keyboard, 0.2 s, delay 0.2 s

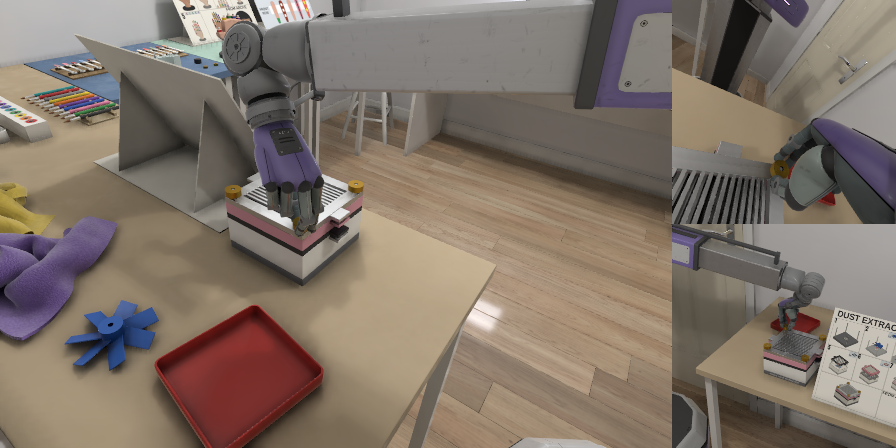R -34 339 480, 0 100 0, 47 0 -88, 16, tips 14 32 122, 24 63 122, 5 63 123, -8 29 64, -17 31 57. Base. Camera 1216, 3 58 81, 100 -5 0

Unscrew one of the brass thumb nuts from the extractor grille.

> s1 e18 z2 thumb 0 -2 1 index 0 1 1 middle 0 2 1 ring -1 0 1 little -1 0 0
